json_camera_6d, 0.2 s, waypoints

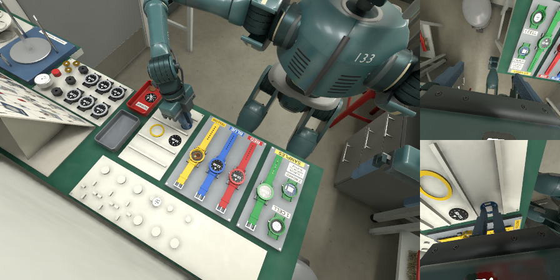R -74 -56 715, 21 59 78, 48 -76 44, 13. L 387 105 486, -9 46 88, -85 -49 17, 110. Base. Camera 622, 9 -46 -88
{"right": {"position": [-0.074, -0.056, 0.715], "rotation": [-0.850, -0.284, 0.444, 0.482, -0.759, 0.438], "gripper": 0.013}, "left": {"position": [0.387, 0.105, 0.486], "rotation": [-0.511, 0.739, -0.438, -0.855, -0.490, 0.171], "gripper": 0.110}, "base": [0.000, 0.000, 0.000]}

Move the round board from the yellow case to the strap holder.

{"right": {"position": [-0.075, -0.056, 0.715], "rotation": [-0.851, -0.287, 0.439, 0.482, -0.759, 0.438], "gripper": 0.020}, "left": {"position": [0.386, 0.106, 0.486], "rotation": [-0.511, 0.739, -0.438, -0.855, -0.490, 0.171], "gripper": 0.110}, "base": [0.000, 0.000, 0.000]}
